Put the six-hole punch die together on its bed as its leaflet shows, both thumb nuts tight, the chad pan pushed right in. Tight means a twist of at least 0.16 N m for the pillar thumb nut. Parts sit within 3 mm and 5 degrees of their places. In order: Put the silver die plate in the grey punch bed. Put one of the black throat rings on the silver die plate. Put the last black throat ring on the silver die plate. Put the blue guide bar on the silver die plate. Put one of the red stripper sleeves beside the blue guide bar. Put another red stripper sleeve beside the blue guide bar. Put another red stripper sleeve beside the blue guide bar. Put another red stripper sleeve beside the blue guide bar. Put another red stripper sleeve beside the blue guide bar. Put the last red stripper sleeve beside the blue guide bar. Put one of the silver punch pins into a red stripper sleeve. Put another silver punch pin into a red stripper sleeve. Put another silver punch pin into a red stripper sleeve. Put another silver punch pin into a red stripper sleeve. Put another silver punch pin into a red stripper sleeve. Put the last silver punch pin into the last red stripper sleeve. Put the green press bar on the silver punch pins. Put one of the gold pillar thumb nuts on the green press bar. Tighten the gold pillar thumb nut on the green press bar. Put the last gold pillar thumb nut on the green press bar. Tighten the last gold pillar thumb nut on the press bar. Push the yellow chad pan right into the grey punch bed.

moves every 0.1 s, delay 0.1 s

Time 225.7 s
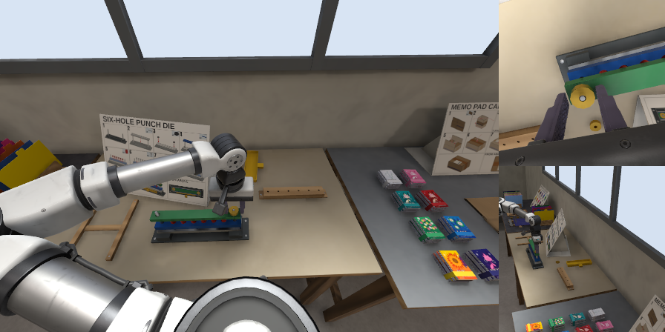C545 R488627330500600501400499501029e414560278

hold
R501500500500512500500
R501500500500533500500
R501500500499548500500
R501500500499553500500e497516503
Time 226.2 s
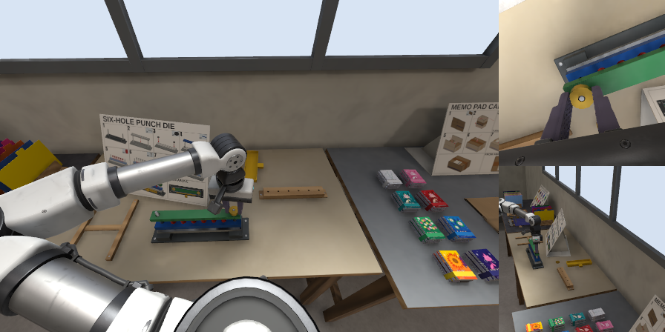C545 R488627330499600501402499522027e414562278

R501500500500553500500
R501500500500553500500
R501499500500553500500
R501499500500553500500
R500499500500554500500
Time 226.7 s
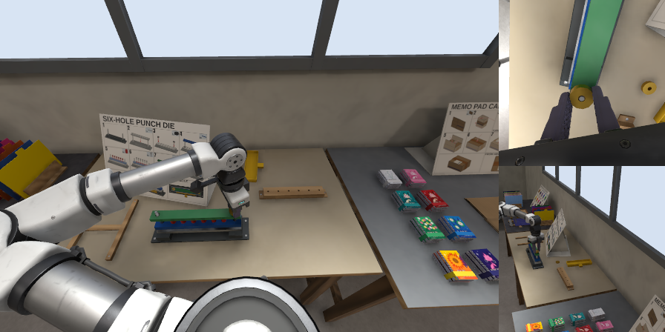C545 R488627330499600501462499593027e413569279

R500499501500554500500
R500499501500553500500
R501499501500552500500
R501499501500553500500
R501499501500553500500e500512503
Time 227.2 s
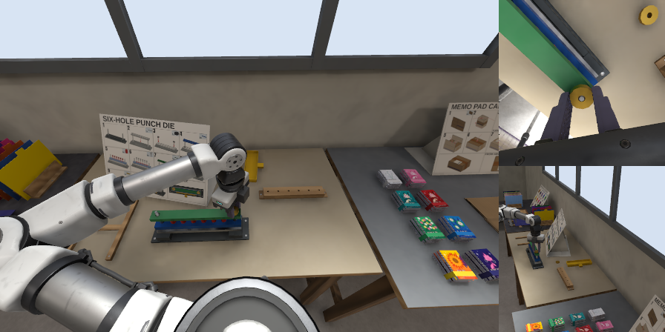C545 R488627330499600500556500583027e413574280

R500499501500553500500
R501499502500553500500
R501499502500541500500
R501499502501521500500
hold
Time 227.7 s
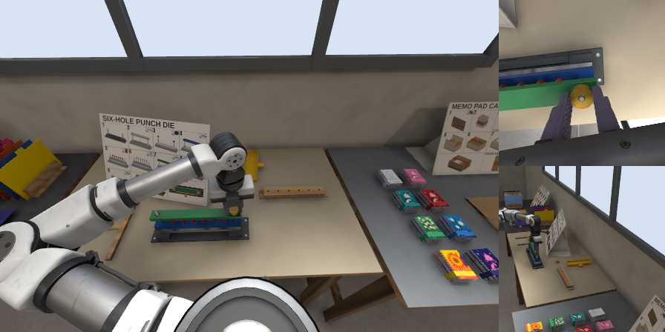C545 R488627330499600500600501508027e413579281

hold
R501499501500502500516
hold
hold
hold
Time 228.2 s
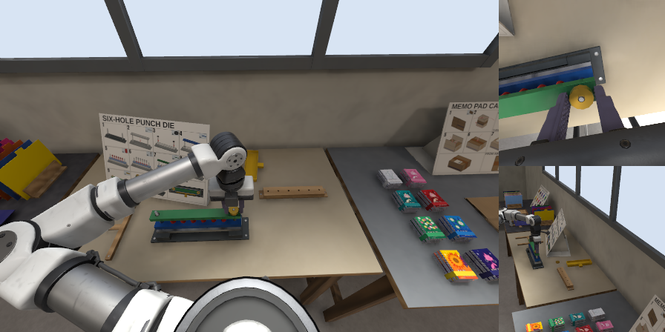C545 R488627330499600500600501503039e413579281

R500499500
R500495500
R500491500
R500486500
R500483500
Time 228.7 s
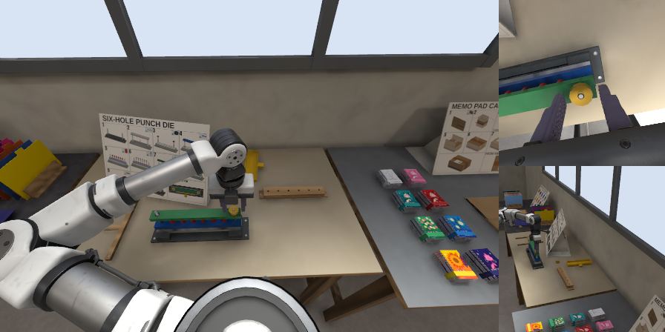C545 R488624330499600500600501502043e413578281

R500486500
R500492500
R500497500
hold
hold
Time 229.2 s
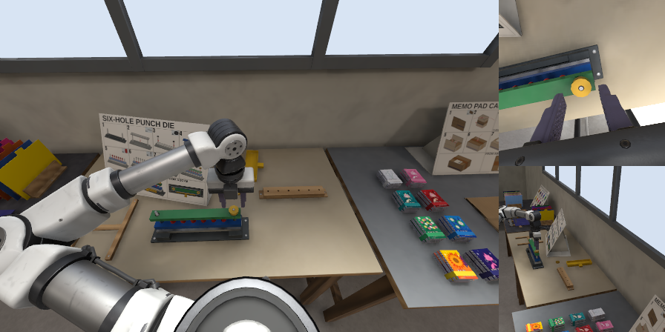C545 R488619330499600500600501502043e413575281

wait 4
R500501500
hold
hold
hold
B496500500
B484502500
B469504499
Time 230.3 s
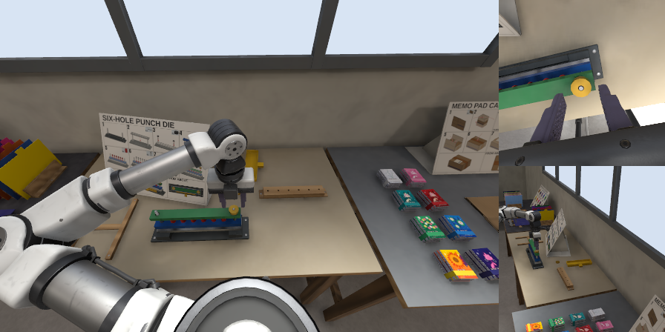C545 R488619329499600500600501502043e413575281

R499498498 B459505499
B461504499
B474503500
hold
hold
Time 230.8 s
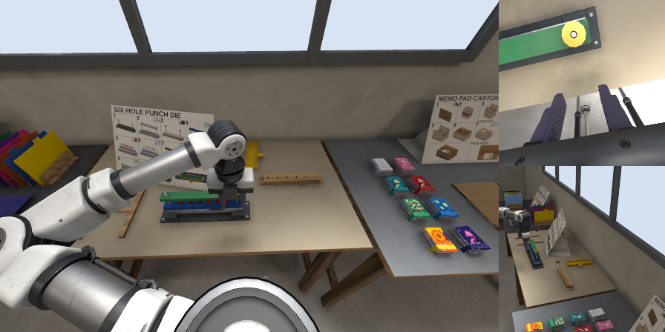C545 R487614327499600501600501505043e414571277

hold
hold
hold
hold
hold
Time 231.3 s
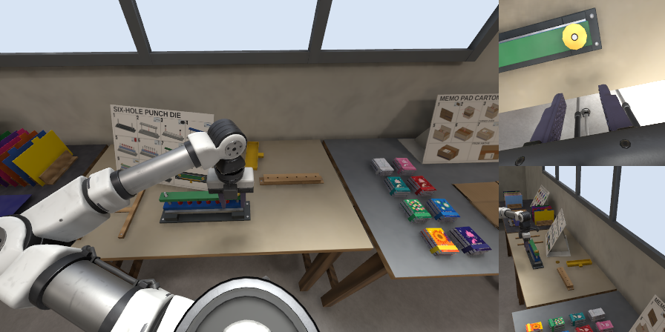C545 R488614327499600500600501505043e415571276

R500500505500498500510
R500500511500495500500
R500501522500490500500
R501501531500486500500
R501501536500483500500
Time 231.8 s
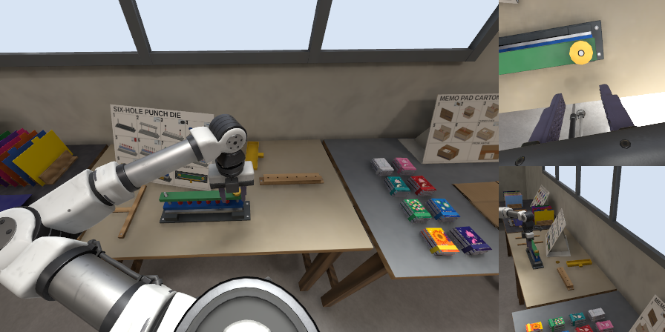C545 R487615334499600500599501515052e416570279

R501502539500482500500
R500504540501482500500
R500507541501482500500
R501516540501482500500
R501525540501482500500
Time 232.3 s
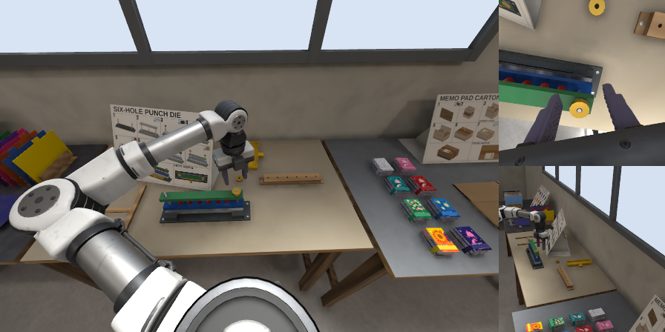C545 R488617355499600500589500546053e422568291

R501531540500481500500
R501533540501482500500
R501532538501483500500
R500529534501485500500
R500525526501488500500
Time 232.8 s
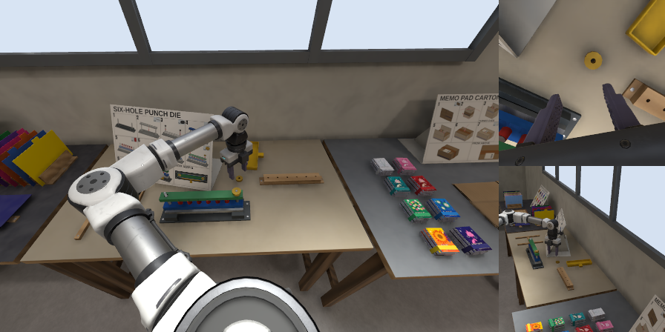C545 R488633375500600500569500572053e430574304

R500522518501492500500
R501516510501495500500
R501511504
R500505501
hold
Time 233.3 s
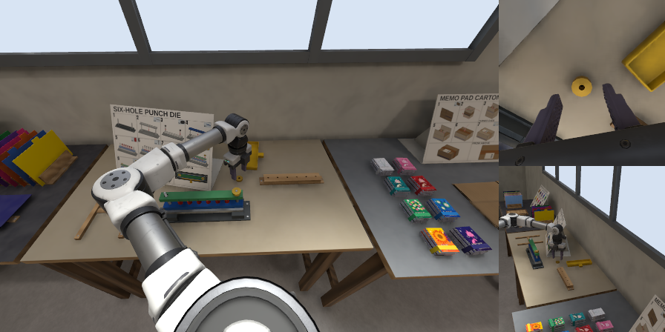C545 R488642382499600501561500580053e434579309

hold
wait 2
R500505500
R500511500
R500515500
R500516500
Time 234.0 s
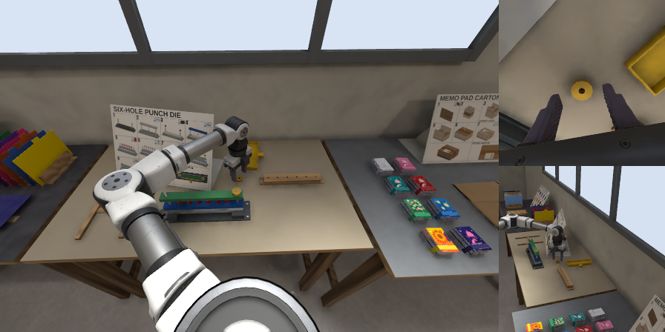C545 R488645382499600501561500580053e434580309

R500514500499499499500
R500509500
R500504500500500500500
hold
hold
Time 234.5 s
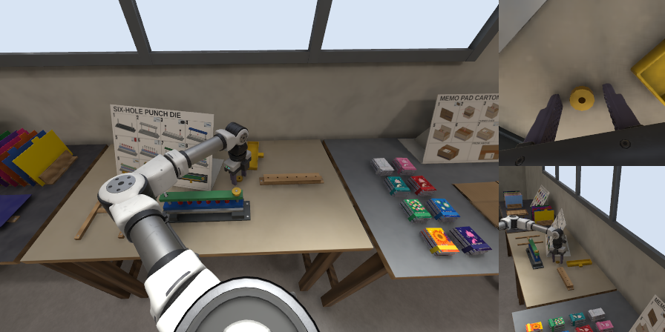C545 R487650382500600500560500580053e435583309

R500500500500500500460
R500500500500500500460
R500500500500500500460
hold
R500500500500500500461
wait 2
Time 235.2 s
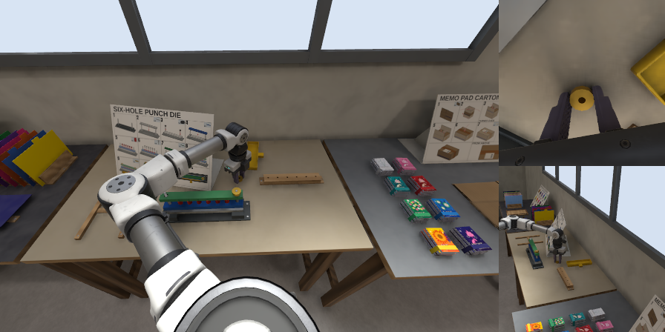C545 R487650382500600500560500580028e435583309

hold
R500493500
R498484498500499500500
R488475491500495500500e489491489
R476471483500490500500
R466470477500485500500
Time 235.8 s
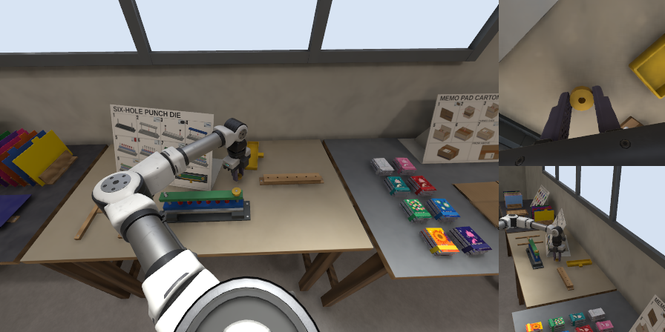C545 R486644381500600501558500582028e433581307

R461471473500483500500
R459472472499482500500
R459473471499482500500
R460473471499483500500
R459473471500483500500
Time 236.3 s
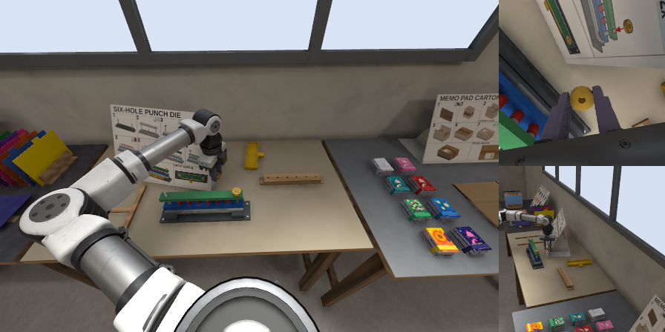C545 R466629367500600501531499595028e420573288

R458475471500482500500
R458477471499481500500
R458481471499481500500
R458484471500482500500e492496461
R463490474500484500500
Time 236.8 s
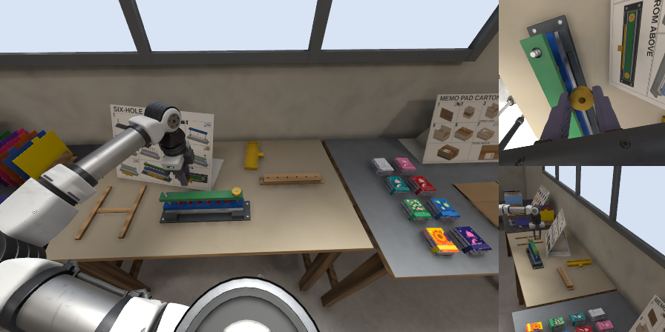C545 R444616351500600501498499600028e412567266

R470496479499487500500
R482505487499492500500
R491512494
R497512499500499500500
R500508500
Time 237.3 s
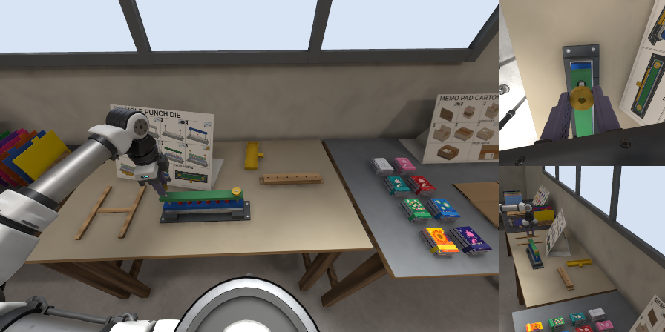C545 R431616341500600500478500598028e410568253

hold
hold
hold
R500501500
R500502500
R500504500
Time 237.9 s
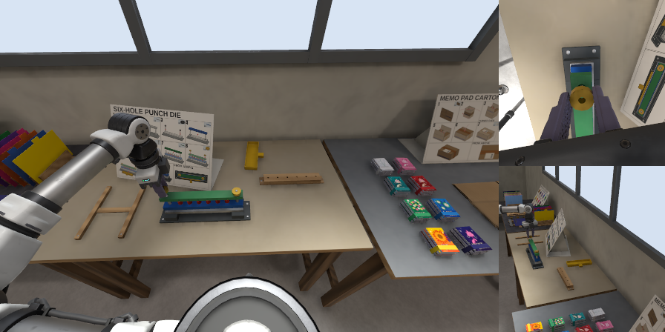C545 R431618341500600500478500598028e410569253

R500505500
R500505500
R500505500
R500504500
R500503500500503500500
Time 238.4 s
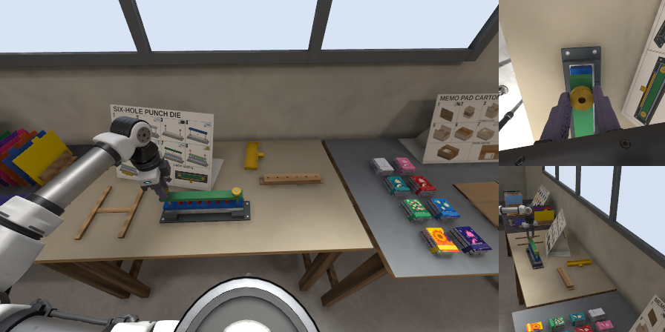C545 R431620341500600500478500598028e410570253

R501502500500520500500
R500501500500539500500
R500501500500548500500
R500501500501550500500
R501501500501550500500
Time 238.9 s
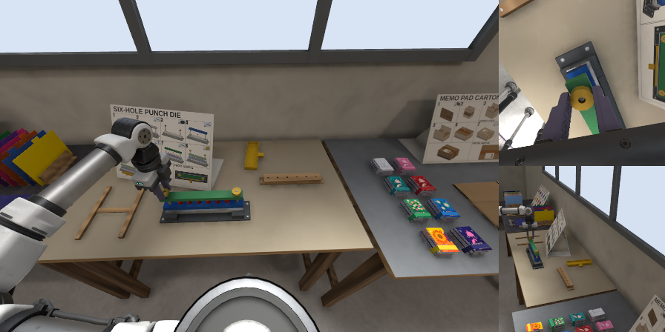C545 R431621341500600500524500597028e410571253

R500501500500550500500
R500501500500550500500
R500501500500550500500
R500501500500550500500
R500501500500547500500
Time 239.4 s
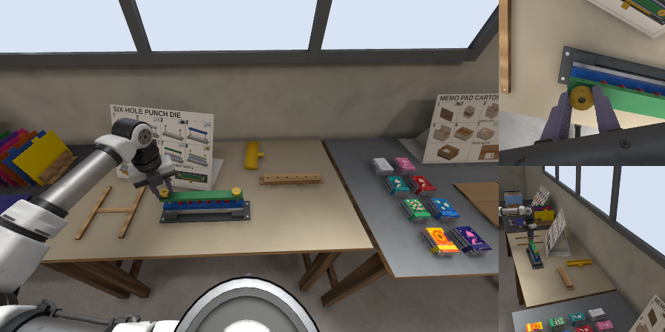C545 R431621341500600500592500540027e410573253

R500501500500530500500
hold
hold
R500501500500500500500
hold
R500501500500500500511
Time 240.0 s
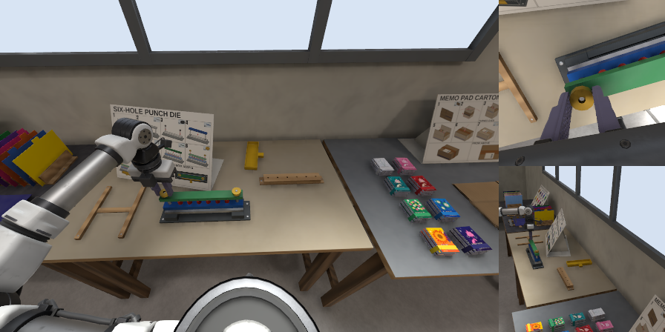C545 R431621341500600500600500496027e410574254

hold
hold
hold
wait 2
R500500500500496500500
R500500500500478500500e500501500
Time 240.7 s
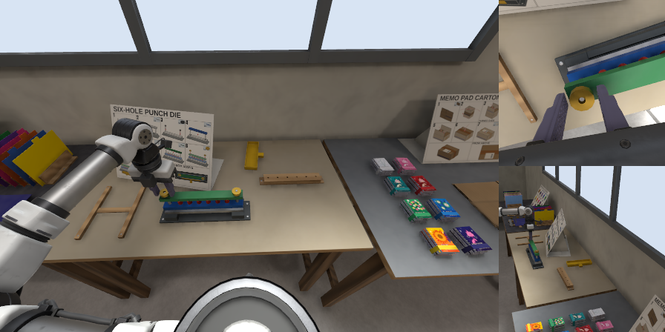C545 R431622341500600500600500496038e410574254

R500500500500458500500
R500500500500448500500
R500499500500447500500
R500500500500447500500
R500500500500447500500e500499500
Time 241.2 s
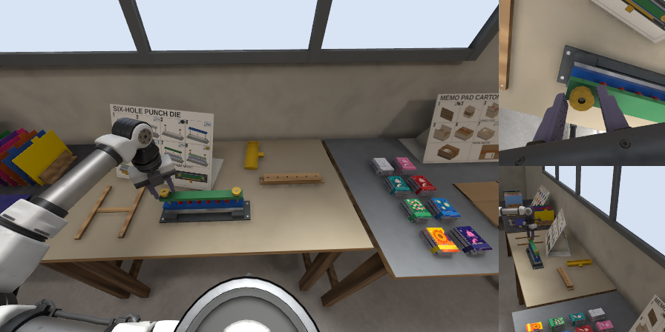C545 R431621341500600501579500561038e410572253

R500500500500446500500
R500500500500446500500
R500500499500447500500
R500500500500447499500
R500500500500446499500
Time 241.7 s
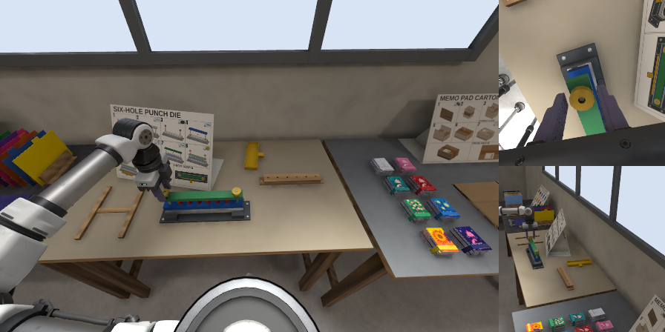C545 R431621341499600500493500600038e410571253

R500500500500446500500
R500500500500447500500
R500500500500447500500
R500500500500446500500
R500500500500446500500e500498499
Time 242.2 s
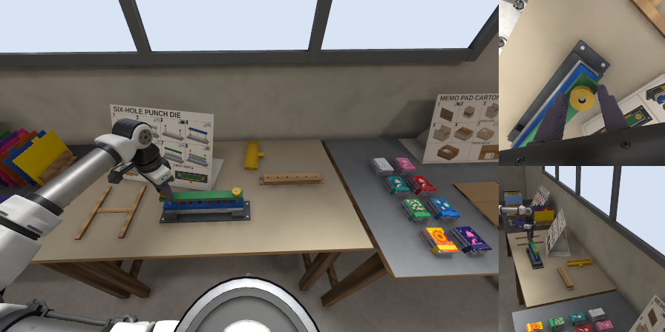C545 R431622341500600501413499550038e410567253

R500500500500447500500
R500500500500447500500
R500500500500447500500
R500500500500446499500
R500500500500446499500
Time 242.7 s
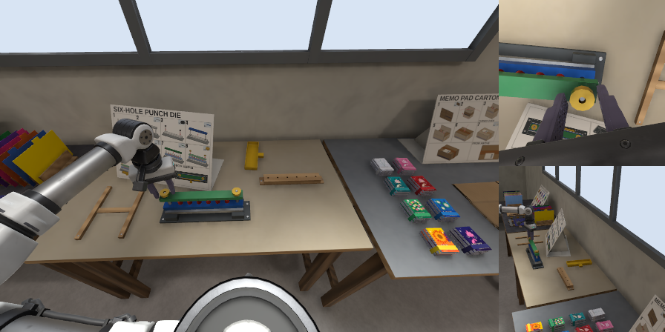C545 R431622341499600501410500455038e411565253

R499500500499447500500
R500500499499447500500
R500500500500450500500
R500500500500468500500
hold
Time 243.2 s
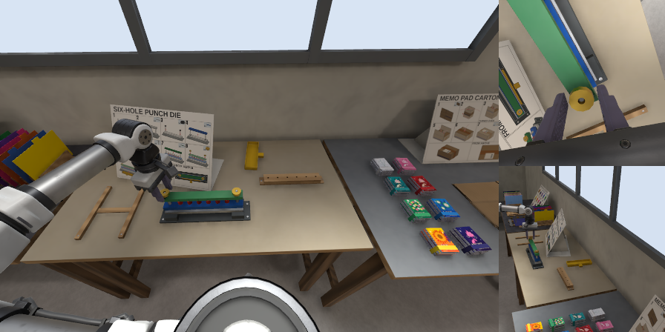C545 R431622341500600501486501401038e411560252

hold
R500500500500500500461
hold
hold
hold
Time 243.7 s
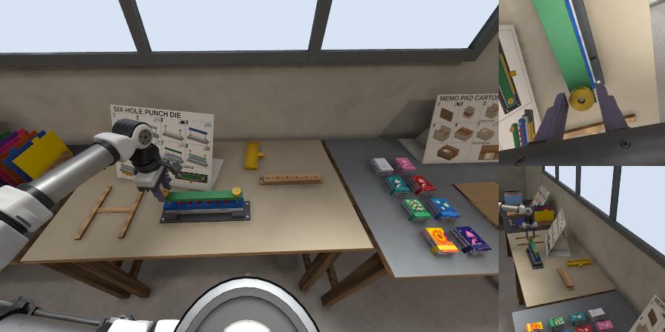C545 R431622341500600500496500400030e411559252

R500500500500504500500
R500500500500522500500
R500500500500542500500
R500500500500551500500
R500500500501553500500e498512500
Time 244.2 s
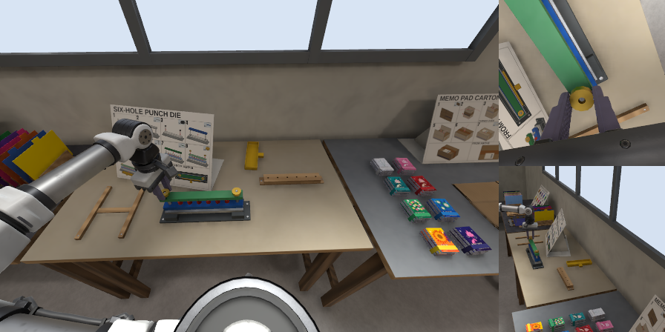C545 R431622341500600500466500406027e411560253

R500500500501554500500
R500500500500554500500
R500500500500553500500
R500499500500553500500
R500499500501554500500
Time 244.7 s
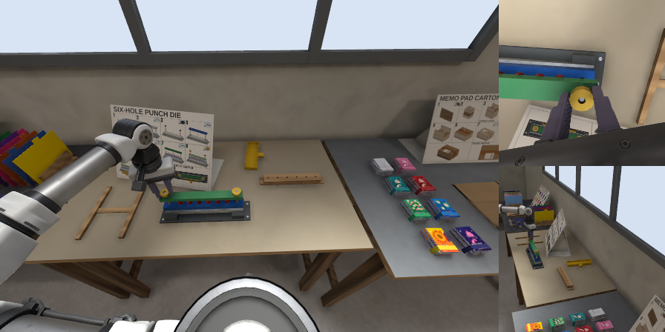C545 R431622341500600500403500476027e410565253

R500499500501554500500
R500499500500553500500
R500499500500553500500e499509500
R500499500500554500500
R500499500500554500500
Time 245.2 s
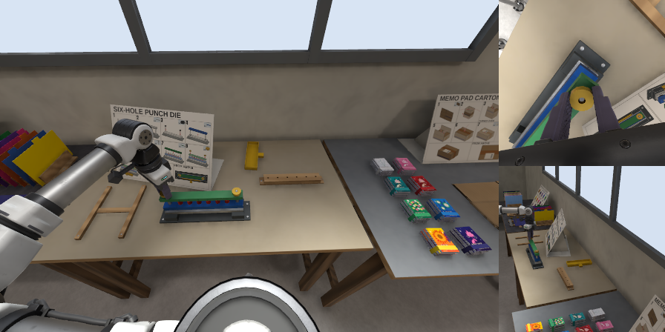C545 R431622341500600500426499567027e410569253

R500499500500554500500
R500499500500553500500
R500499500501553500500
R500499500501554500500
R500499500500554500500
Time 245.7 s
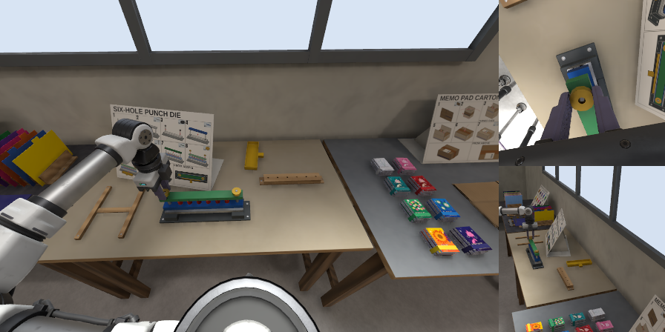C545 R431622341500600500515500599027e410571253

R500499500500553500500
R500499500501553500500
R500499500501554500500
R500499500500554500500
R500499500500550500500e500507502
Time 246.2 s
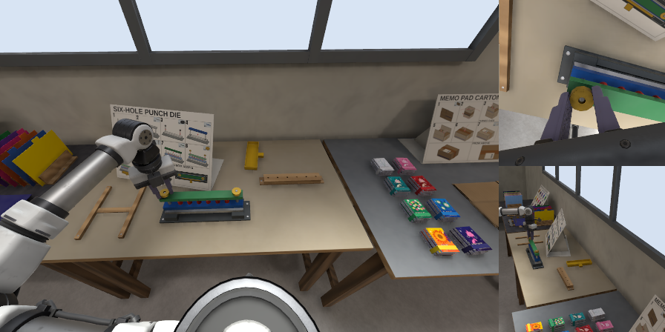C545 R431622341499600500591500543027e410573253

R500499500500532500500
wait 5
R500498500
hold
hold
R500497500500500500512
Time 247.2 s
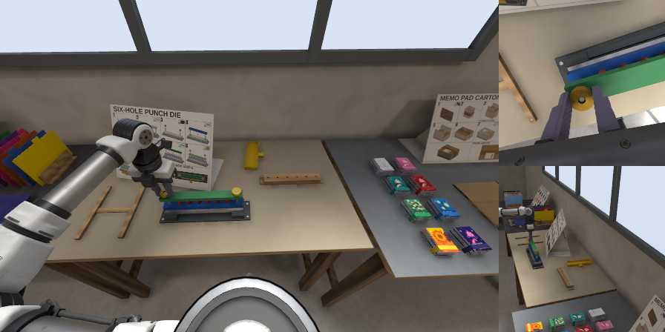C545 R431622341499600500600501496027e410575254

hold
hold
R500498500
hold
hold
R500500500500488499500
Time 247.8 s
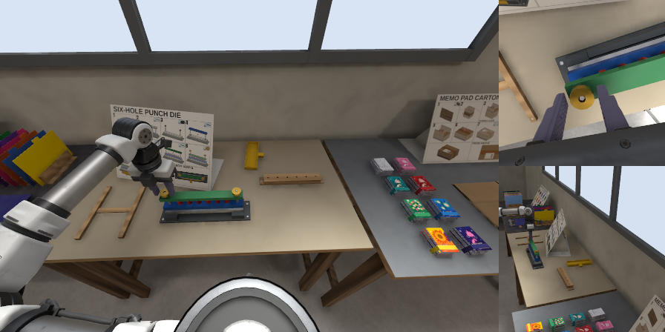C545 R431621341499600500600501496039e410575254

R500500500500468499500
R500500500500453500500
R500500500500447500500
R500500500500446500500
R500500500500447500500
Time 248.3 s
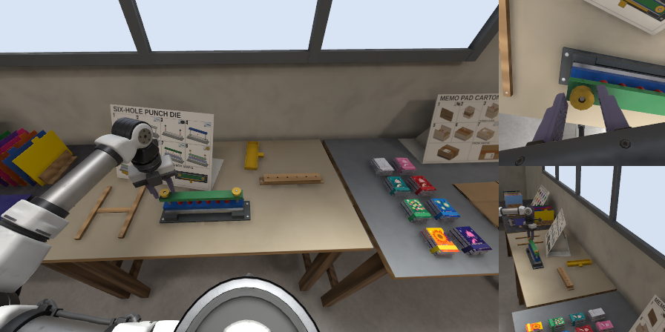C545 R431621341500600501585500553039e410573253

R500500500500447500500
R500500499500446500500
R500500500500446499500
R500500500500447499500e500498499
R500500500499447500500
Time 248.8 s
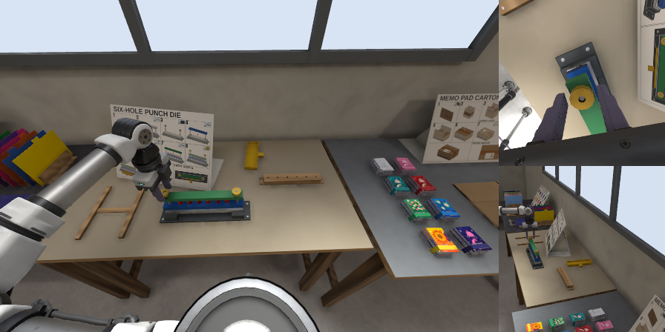C545 R431621341500600501503499600039e410570253

R500500500499447500500
R500500500500446500500
R500500500500446500500
R500500500500447500500e500497498
R500500500500447500500
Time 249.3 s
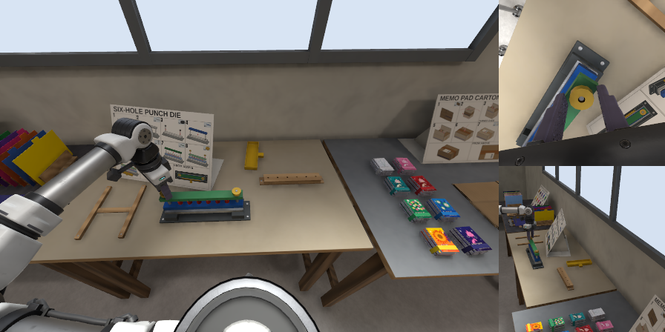C545 R431621341500600500418500558039e410567253

R500500500500446500500
R500500500500446500500
R500500500500447500500
R500500500500447500500
R500500499500447500500
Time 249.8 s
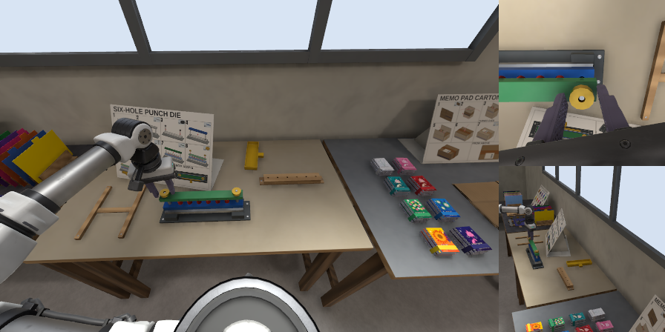C545 R431621341500600501407500464039e411564253

R500500500500446500500e501494500
R500500500499446500500
R500500500499447500500
R500500500500459500500
R500500500500479500500
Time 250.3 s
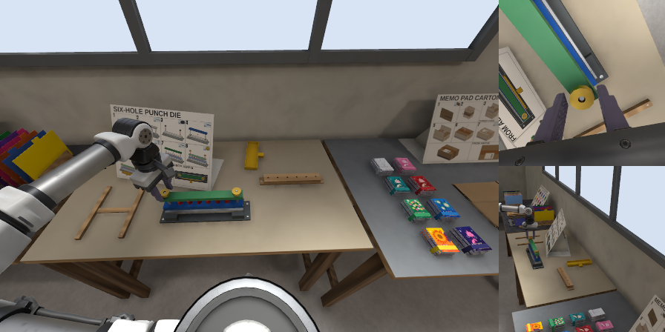C545 R431621341500600500478500403039e411560253

R500500500500494500500
R500500500
R500500500500501500461
hold
R500500500500500500500
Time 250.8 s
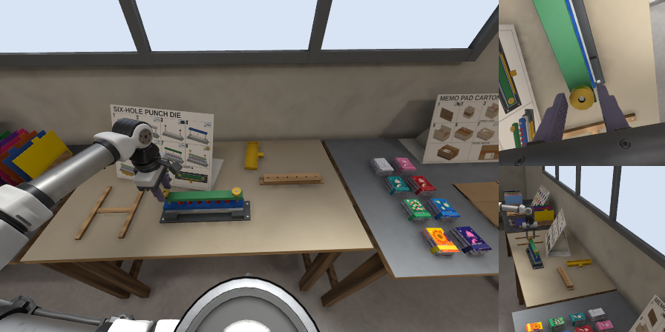C545 R431621341500600500496500400039e412559253

hold
hold
hold
R500500500500512500500
R500500500500533500500
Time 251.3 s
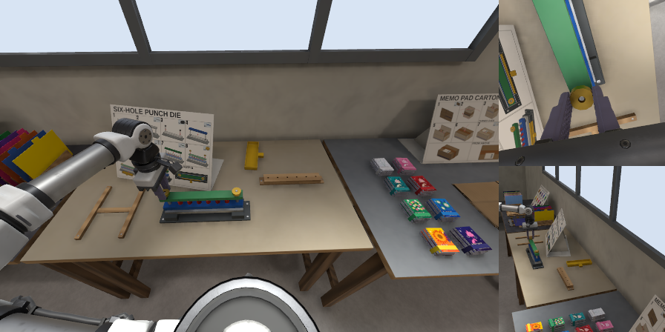C545 R431621341500600500496500400027e412559253

R500500500500548500500
R500499500501552500500
R500499500501553500500e498512499
R500499500500554500500
R500499500500554500500
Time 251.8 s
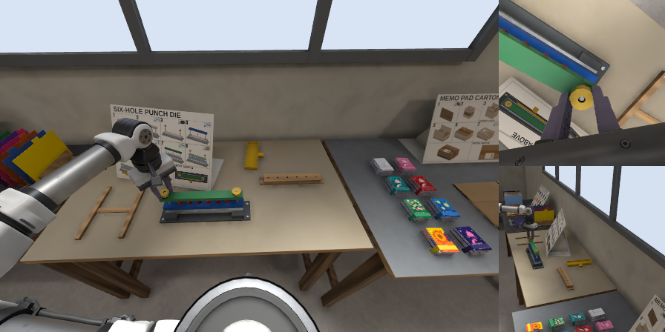C545 R431621341499600500426500433027e411563253

R500499500501553500500
R500499500500553499500
R500499500500554500500
R500499500501554500500
R500499500500554500500
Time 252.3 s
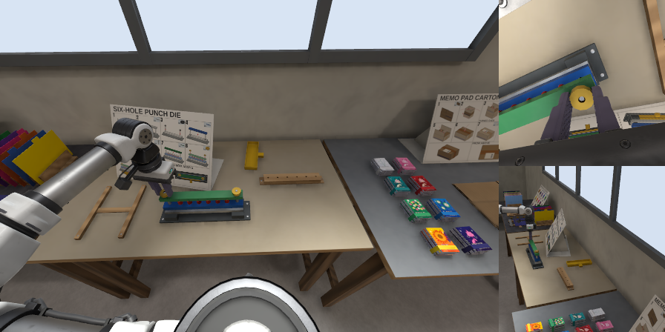C545 R431621341499600500403499525027e410567253

R500499500500553500500
R500499500500553499500
R500499500500554500500
R500499500500554500500
R500499500500554500500e499509500
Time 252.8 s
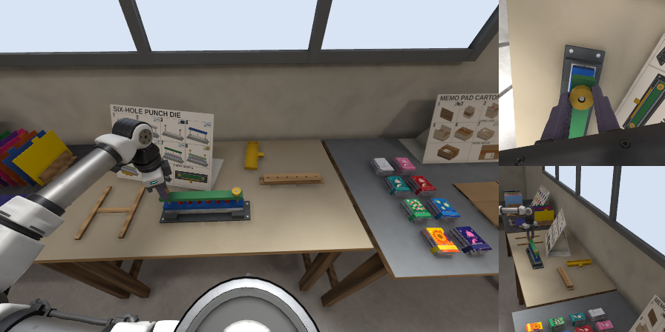C545 R431621341499600500467500594027e410569253

R500499500500553500500
R500499500500553500500
R500499500500554500500
R500499500500554500500
R500499500500554500500
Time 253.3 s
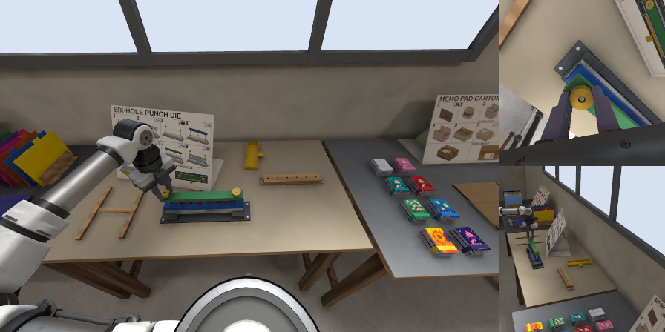C545 R431622341499600500560500580027e410573253

R500498501500553500500
R500498501500553500500
R500498501500542499500
R500498500500521500500
R500498500501506500500
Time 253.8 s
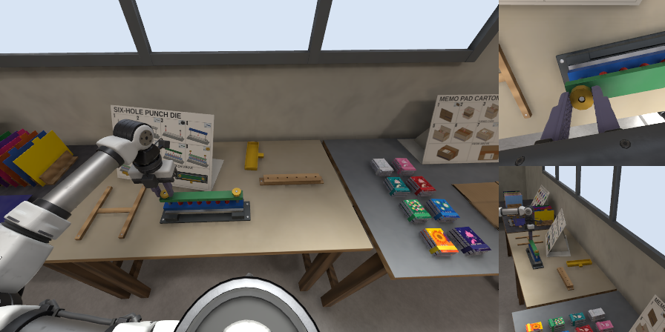C545 R431622341499600500600501501027e410575254

hold
hold
R500498501500500500512
hold
hold
